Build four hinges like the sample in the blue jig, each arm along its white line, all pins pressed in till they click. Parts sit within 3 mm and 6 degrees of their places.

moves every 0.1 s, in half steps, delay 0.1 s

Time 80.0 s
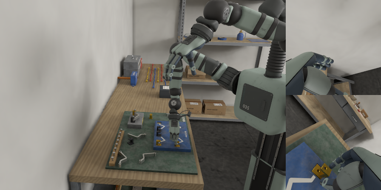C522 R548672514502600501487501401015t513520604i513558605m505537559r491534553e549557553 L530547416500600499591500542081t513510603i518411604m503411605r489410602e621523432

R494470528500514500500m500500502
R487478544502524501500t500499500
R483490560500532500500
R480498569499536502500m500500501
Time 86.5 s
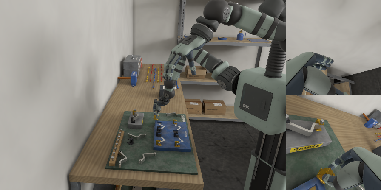C522 R525668584488598487467508594004t513528604i514552605m505537553r492535547e562555573 L530547416500600499591501542081t513510603i518411604m503411605r489410602e621523432

R513498482490538498500
R511498483490536498500
R511498483490534498500t502509497m500501500r500501500
R509502486492526499500
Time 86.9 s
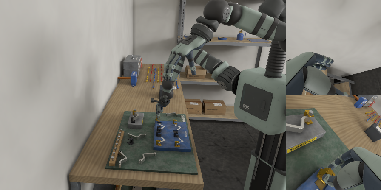C522 R527668580485597483495516599004t513528604i514552605m505537553r492536547e560556571 L530547416500600499591501542081t513510603i518411604m503411605r489410602e621523432

R507506492496516499500
hold
R503500497
hold
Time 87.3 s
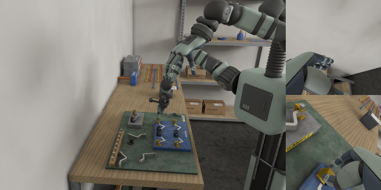C522 R528670578484597483506519598004t514528604i514552605m505538553r492536547e560557571 L530547416500600499591500542081t513510603i518411604m503411605r489410602e621523432

R503496499499500502500
hold
hold
R503496499501498492500
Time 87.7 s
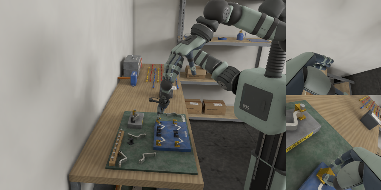C522 R528669578483597482506519598004t514528604i514552605m505538553r492536547e560557571 L530547416500600499591501542081t513510603i518411604m503411605r489410602e621523432

R503496499501496485500
R500494500500494483500
R500494500500496483500
R502498501499498491500
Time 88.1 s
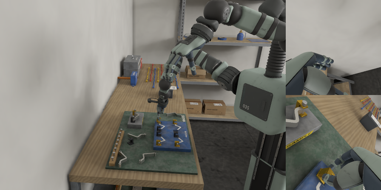C522 R528669578493598482505518598004t514528604i514552605m505538553r492536547e558557569 L530547416500600499591500542081t513510603i518411604m503411605r489410602e621523432

R506504500
R508506501
R506506500
R506502500
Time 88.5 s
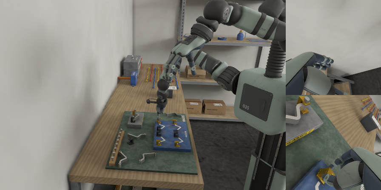C522 R529670578497598482505518598004t514528604i514552605m505538553r492536547e557558569 L530547416500600499591501542081t513510603i518411604m503411605r489410602e621523432

R508498501
R509498504
R507500505502500501500
R500502500510500491500
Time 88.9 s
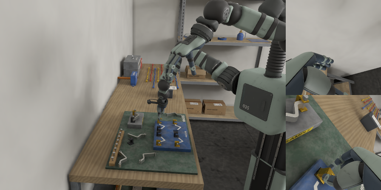C522 R530671579497598482505518598004t514528604i514552605m505538553r492536547e558558569 L530547416500600499591500542081t513510603i518411604m503411605r489410602e621523432

R495504496520500482500
R493506491522500481500
R494506489520500482500t500507498i500493498
R498504493514500486500t500502499i500498499
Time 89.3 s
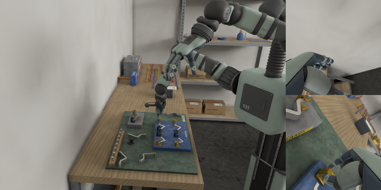C522 R529672579507600493506506600005t514528604i514552605m505538553r492536547e550561559 L530547416500600499591500542081t513510603i518411604m503411605r489410602e620523432

R501500496509500493500t500499500i500501500
hold
R504496500i500501500
Rt500499500i500501500
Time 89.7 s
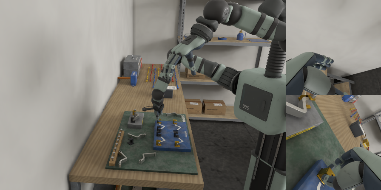C522 R529673578514599501506498600007t514526604i514553605m506538553r492536547e546564552 L530547416500600499591501542081t513510603i518411604m503411605r489410602e621523432

Rt500497500i500503500
hold
hold
Rt500498500m500499503r500499502
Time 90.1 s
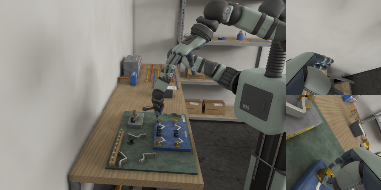C522 R528672578514599501506498600011t514523604i514556605m506538553r492536547e546564552 L530547416500600499591500542081t513510603i518411604m503411605r489410602e621523432

R503490499t499496500i499504500m500500505r500499504
R503474499t499496501m500500505r500499504
R495462490499496502500t499496501m500500505r500499505
R483458472497488501500m500499504r500499504
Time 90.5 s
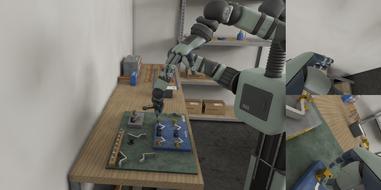C522 R528670578513599501506498600015t513520604i513559605m506538557r492535550e547562553 L530547416500600499591500542081t513510603i518411604m503411605r489410602e621523432

R465468450497480503500i500501501m500500502r500499504e500480477
R448484429498472506500m500500502e490494460
R439494419497468507500
R436498416495466507500
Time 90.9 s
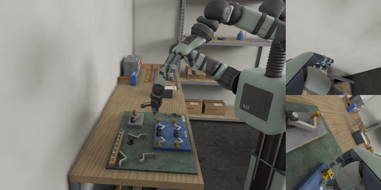C522 R521664568511599501491500600018t513518605i513561606m506537561r492534555e548557548 L530547416500600499591501542081t513510603i518411604m503411605r489410602e621523432

R435498413495464507500
R437498414497464507500
R436496416497464507500
R438498416497466507500
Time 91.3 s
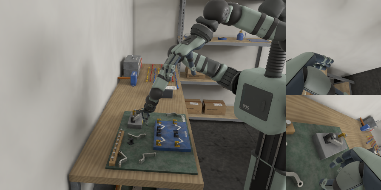C522 R504664546505600500462502592018t513518605i513561606m506537562r492534556e545558533 L530547416500600499591501542081t513510603i518411604m503411605r489410602e621523432

R439506419499468508500
R445522425500470506500
R457530443500476506500
R475528465499486504500
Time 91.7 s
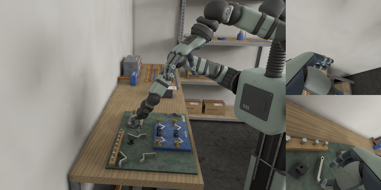C522 R492667531501600500443501582018t513518605i513561606m506537562r492534556e543563524 L530547416500600499591501542081t513510603i518411604m503411605r489410602e621523432

R491518484499492502500
R500506496
hold
hold
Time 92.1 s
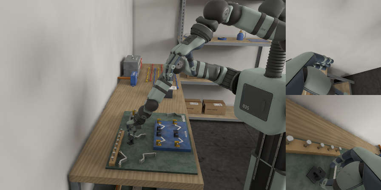C522 R488671526500600500437500578018t513518605i513561606m506537562r492534556e542567520 L530547416500600499591501542081t513510603i518411604m503411605r489410602e621523432

hold
R504504500
R504510500
R504516500
